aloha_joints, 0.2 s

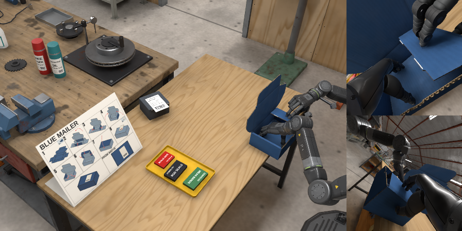R joints 28 30 -24 90 105 -53 -79, 511 -88 880, 36 60 -72, 10 74 66, 57, tips 15 10 124, 24 84 125, 6 80 125, -10 40 66, -22 39 60. L joints 39 14 -44 95 13 -81 36, 529 43 816, 2 0 -100, -98 17 -2, 92, tips 14 6 125, 21 -101 126, 3 -101 125, -12 -101 121, -28 -101 104. Torso joints 282. Base. Camera 208 1316 2093, 43 -60 -68, -81 -59 0
[0.689, 0.236, -0.776, 1.666, 0.232, -1.412, 0.633, 0.96, 0.014, 0.006, 0.125, 0.021, -0.101, 0.126, 0.003, -0.101, 0.125, -0.012, -0.101, 0.121, -0.028, -0.101, 0.104, 0.491, 0.532, -0.424, 1.565, 1.834, -0.923, -1.383, 0.59, 0.015, 0.010, 0.124, 0.024, 0.084, 0.125, 0.006, 0.080, 0.125, -0.010, 0.040, 0.066, -0.022, 0.039, 0.060, 0.282, 0.000, 0.000, 0.000]

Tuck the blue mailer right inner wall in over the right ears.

[0.684, 0.235, -0.779, 1.647, 0.240, -1.404, 0.629, 0.81, 0.015, -0.001, 0.126, 0.021, -0.100, 0.126, 0.004, -0.099, 0.126, -0.012, -0.102, 0.122, -0.028, -0.101, 0.104, 0.527, 0.588, -0.517, 1.667, 1.616, -0.837, -1.227, 0.54, 0.015, 0.010, 0.124, 0.024, 0.079, 0.125, 0.006, 0.075, 0.125, -0.010, 0.040, 0.066, -0.021, 0.039, 0.059, 0.281, 0.000, 0.000, 0.000]
